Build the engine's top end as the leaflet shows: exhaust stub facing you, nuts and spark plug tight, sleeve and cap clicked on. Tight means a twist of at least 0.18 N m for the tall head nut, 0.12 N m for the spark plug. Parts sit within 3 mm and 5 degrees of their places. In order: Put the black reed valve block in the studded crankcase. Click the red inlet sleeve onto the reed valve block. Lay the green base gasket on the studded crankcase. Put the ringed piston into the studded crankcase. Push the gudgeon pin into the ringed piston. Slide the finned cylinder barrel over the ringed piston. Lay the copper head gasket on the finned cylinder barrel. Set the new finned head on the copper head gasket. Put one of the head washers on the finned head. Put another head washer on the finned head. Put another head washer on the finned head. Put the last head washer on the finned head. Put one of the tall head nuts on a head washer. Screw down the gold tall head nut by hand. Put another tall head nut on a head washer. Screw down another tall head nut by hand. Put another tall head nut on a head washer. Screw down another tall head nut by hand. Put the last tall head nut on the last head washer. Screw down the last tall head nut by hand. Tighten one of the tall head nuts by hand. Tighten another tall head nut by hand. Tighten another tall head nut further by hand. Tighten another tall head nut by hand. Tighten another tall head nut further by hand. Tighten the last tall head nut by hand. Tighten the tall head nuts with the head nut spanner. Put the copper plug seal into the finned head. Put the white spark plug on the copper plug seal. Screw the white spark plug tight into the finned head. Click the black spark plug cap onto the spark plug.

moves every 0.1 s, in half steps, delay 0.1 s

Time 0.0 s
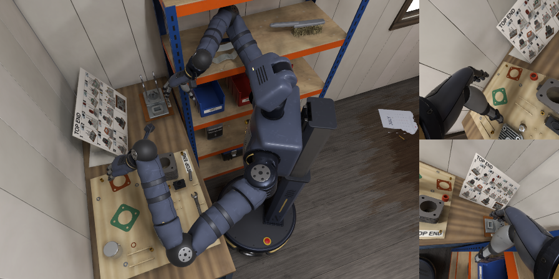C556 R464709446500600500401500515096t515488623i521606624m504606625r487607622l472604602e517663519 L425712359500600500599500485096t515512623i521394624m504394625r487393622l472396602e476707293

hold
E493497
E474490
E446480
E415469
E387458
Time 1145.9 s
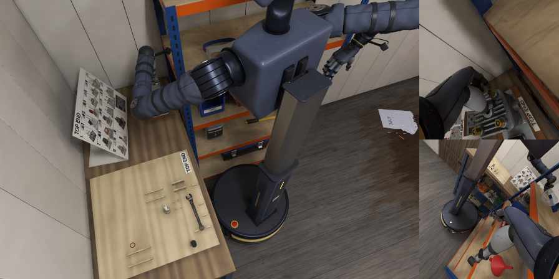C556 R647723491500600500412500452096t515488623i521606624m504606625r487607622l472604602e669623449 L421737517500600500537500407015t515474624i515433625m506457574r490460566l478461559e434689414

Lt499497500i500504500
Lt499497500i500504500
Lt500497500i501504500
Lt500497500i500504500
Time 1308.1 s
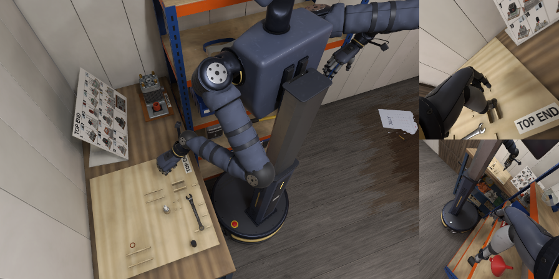C556 R647723491500600500412500452096t515488623i521606624m504606625r487607622l472604602e669623449 L449757387498600500595502532018t515476624i515430626m506456574r490459565l479461560e536691346

hold
hold
hold
L498500499
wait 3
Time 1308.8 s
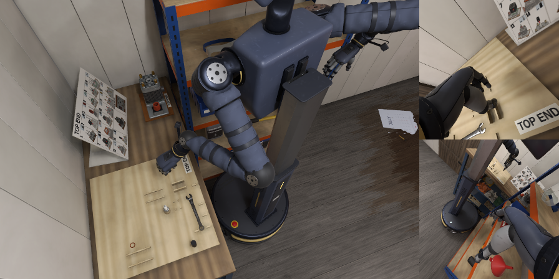C556 R647723491500600500412500452096t515488623i521606624m504606625r487607622l472604602e669623449 L449757387498600500595502532018t515476624i515430626m506456574r490459565l479461560e536691346

Lt500501500i500499500
Lt500508502i499490502
Lt500521502i499477501
Lt500530499i500470498
Lt500527497i501476496
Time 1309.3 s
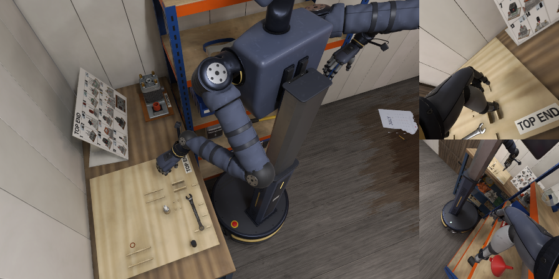C556 R647723491500600500412500452096t515488623i521606624m504606625r487607622l472604602e669623449 L449757387498600500595502532041t515491626i514413627m506456574r490459565l479461560e536691346

hold
hold
hold
hold
hold
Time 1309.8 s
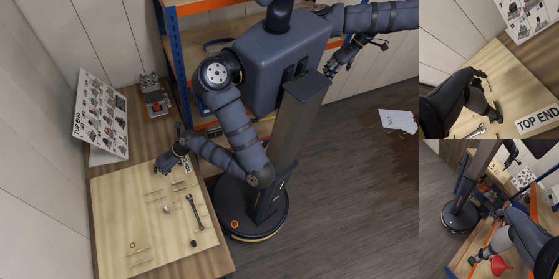C556 R647723491500600500412500452096t515488623i521606624m504606625r487607622l472604602e669623449 L449757387498600500595502532072t515512623i515394623m506456574r490459565l479461560e536691346

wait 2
B493500500
B481500500
B467500500
B455500500
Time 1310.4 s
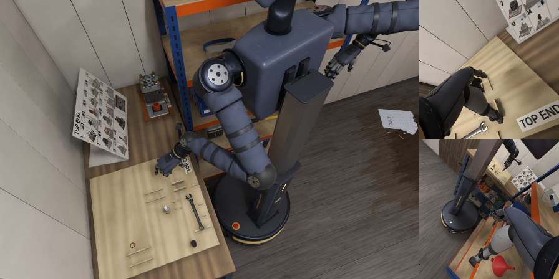C556 R650723488500600499412500453096t515488623i521606624m504606625r487607622l472604602e672623445 L451757384499600500595501531072t515512623i515394623m506456574r490459565l479461560e538691343

B446500500
B441500500
B441500500
B445500500
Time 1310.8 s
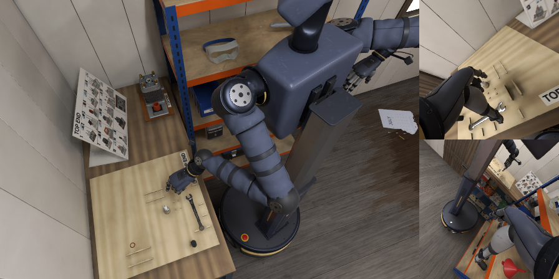C556 R665723467500600500412500453096t515488623i521606624m504606625r487607622l472604602e685623427 L466757363498600500595502531072t515512623i515394623m506456574r490459565l479461560e551691325

B452500500
B462500500
B476500500
B490500500
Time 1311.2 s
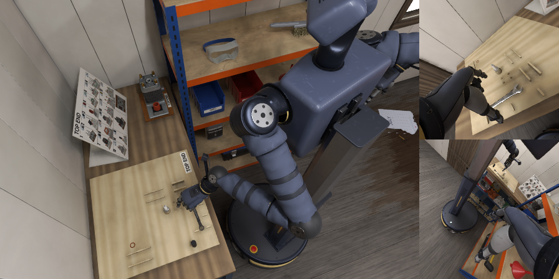C556 R676723452500600500412500453096t515488623i521606624m504606625r487607622l472604602e697623410 L476757348498600501595502531072t515512623i515394623m506456574r490459565l479461560e563691308

hold
hold
hold
hold
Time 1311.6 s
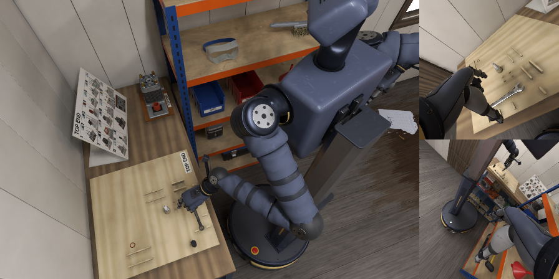C556 R676723452500600500412500453096t515488623i521606624m504606625r487607622l472604602e698623408 L477757347498600500595502531072t515512623i515394623m506456574r490459565l479461560e565691306

hold
hold
hold
hold
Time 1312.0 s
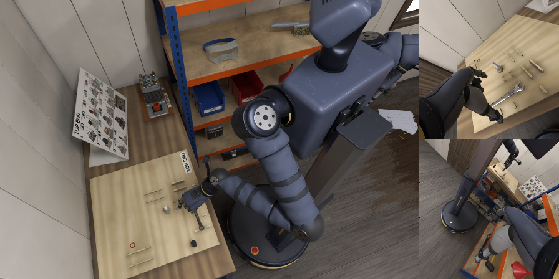C556 R677723450500600500412500453096t515488623i521606624m504606625r487607622l472604602e698623408 L478757346498600500595502531072t515512623i515394623m506456574r490459565l479461560e565691306

hold
hold
hold
hold
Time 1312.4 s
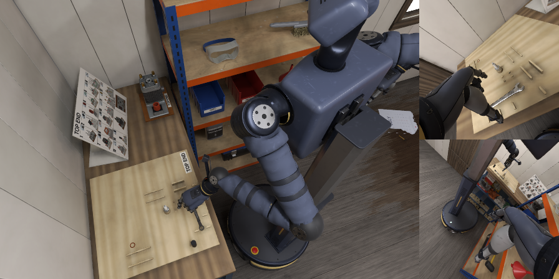C556 R676723451500600500412500453096t515488623i521606624m504606625r487607622l472604602e698623408 L477757347498600500595502531072t515512623i515394623m506456574r490459565l479461560e565691306

hold
hold
hold
hold
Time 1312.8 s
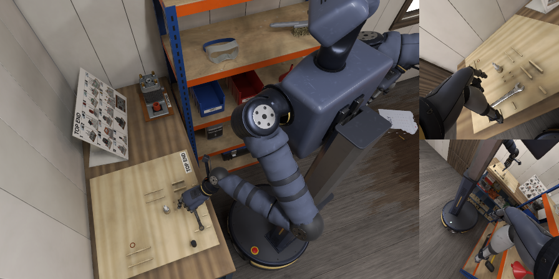C556 R676723451500600500412500453096t515488623i521606624m504606625r487607622l472604602e698623408 L477757347498600500595502531072t515512623i515394623m506456574r490459565l479461560e565691306

hold
hold
hold
hold
hold
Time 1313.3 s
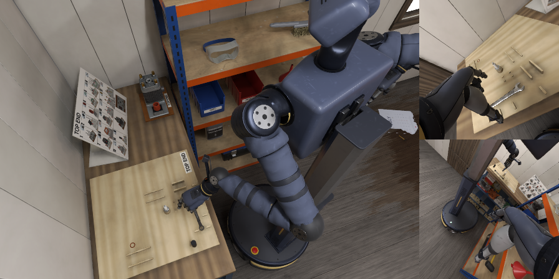C556 R677723451500600500412500453096t515488623i521606624m504606625r487607622l472604602e698623408 L478757347498600500595502531072t515512623i515394623m506456574r490459565l479461560e565691306

hold
hold
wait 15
L500514500500498500500t500495501i500511502
L500528500500494500500t500488501i500518497e490508502
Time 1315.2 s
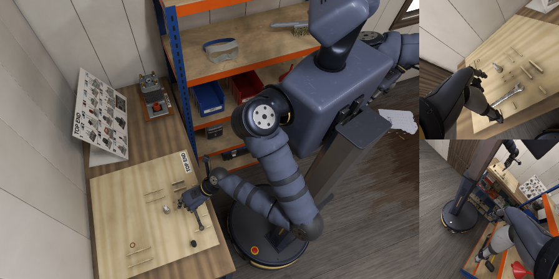C556 R677723451500600500412500453096t515488623i521606624m504606625r487607622l472604602e698623408 L477757347498600500595502531072t515512623i515395624m506456574r490459565l479461560e565691306

L500534498500492500500t500486501i500516495e478508493
L498534499500492500500t500488498i500513486e473506490
L498534499498494500500t500489491i501512486e471508490
L500536500498494500500t501487483i501511490e469506491
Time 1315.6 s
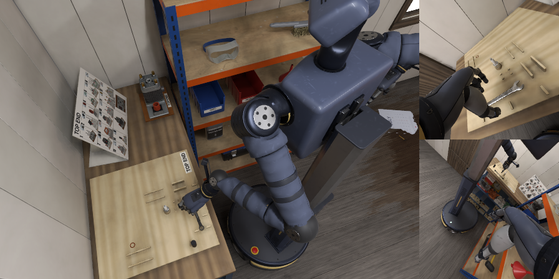C556 R677723451500600500412500453096t515488623i521606624m504606625r487607622l472604602e698623408 L477765347498600500593502537043t515495623i515419614m506456574r490459565l479461560e561692306

L500536500i501510496e468504487
L500534498t501490491i501506499e466502485
L500536500t501490497i501504500e464502486
L500536500t500497499i501504499e464502488
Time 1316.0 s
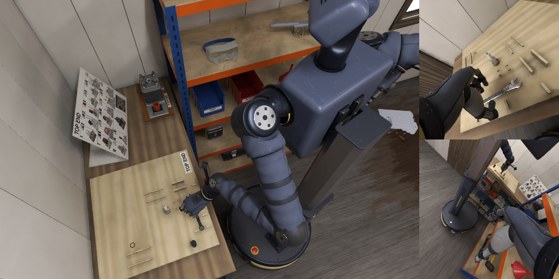C556 R677723451500600500412500453096t515488623i521606624m504606625r487607622l472604602e698623408 L477771346498600499592502539025t516483607i517430608m506456574r490459565l479461560e554693303

L500530500t500488496i502515494m500500498r500500498l500500498e470502493
L500524500t500499500i499500500m500501500r500500501l501500500e478502495
L500514500t500499501m500500501l500500501
Ll500500501
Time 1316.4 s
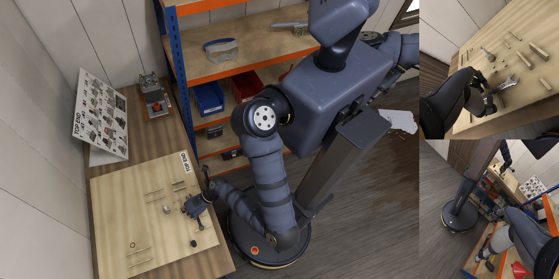C556 R676723451500600500412500453096t515488623i521606624m504606625r487607622l472604602e698623408 L477779346498600499592502539012t517473606i518436606m506457573r490459565l479461559e548694301

hold
Lt501500500
hold
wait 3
L500506500
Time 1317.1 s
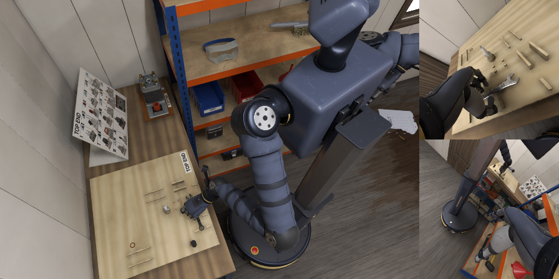C556 R676723451500600500412500453096t515488623i521606624m504606625r487607622l472604602e698623408 L477779346498600499592502539016t517475607i517432607m506456574r490459566l478461560e548694301

L500514500
L500516500
L500514500
hold
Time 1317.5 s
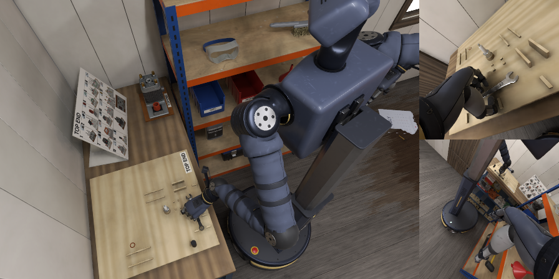C556 R677723451500600500412500453096t515488623i521606624m504606625r487607622l472604602e698623408 L477781346498600499592502539016t517475607i517432607m506456574r490459566l478461560e548695302

hold
L500500500
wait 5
L500502500
hold
L500502500
hold
Lt499500500
hold
hold
hold
L500504500
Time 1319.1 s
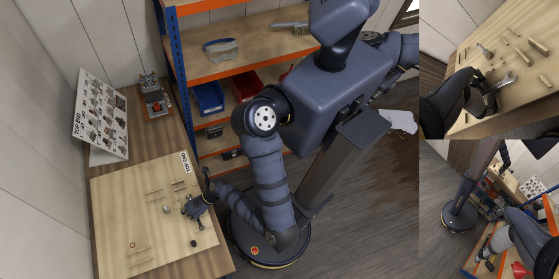C556 R677723451500600500412500453096t515488623i521606624m504606625r487607622l472604602e698623408 L477782347498600499592502539015t517474606i517432607m506456574r490459566l478461560e548696302

Lt500501500
hold
Lt500501501
Li500500501
hold
hold
Lt501501501
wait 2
Lt501496501i501505501
hold
Li500505500
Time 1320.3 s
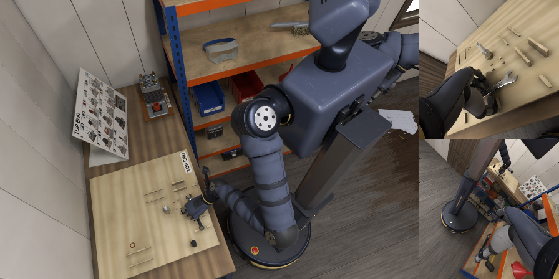C556 R677723451500600500412500453096t515488623i521606624m504606625r487607622l472604602e698623408 L477782346498600499592502539013t517473606i518434608m506456574r490459566l478461560e548696302

L500504500t500497500i500505500
Li500505500
L498502499t500497500i500505500
Lt500497500i500505500
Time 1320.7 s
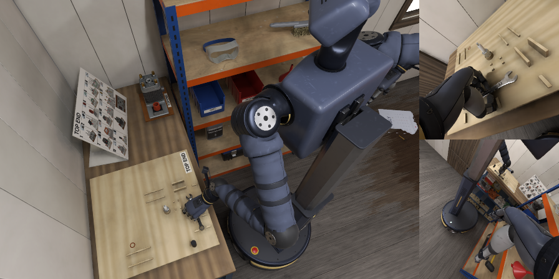C556 R677723451500600500412500453096t515488623i521606624m504606625r487607622l472604602e698623408 L477782347498600499592502539007t517470606i518439608m506456574r490459566l478461560e548696302

L500504500t500496500i500505500
Lt500498500i500501500
Lt500499499i500501499m500500499r500500499
Lt501498498i501503498m500500497r500500497l500500498
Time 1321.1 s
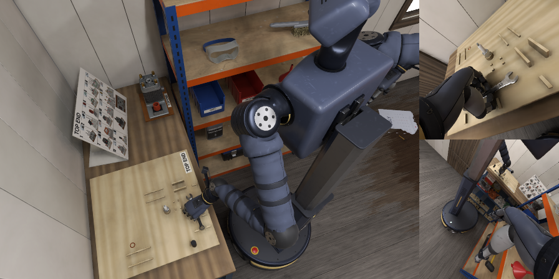C556 R677723451500600500412500453096t515488623i521606624m504606625r487607622l472604602e698623408 L477782346498600499592502539003t517467606i518442608m506456574r490459566l478461560e548696302

Ll501500497
Lt501497499i501504499m500500497r500500497
L500500500m500500497r500500497l501499497
hold
L500498500t500498499m500500497r500499497
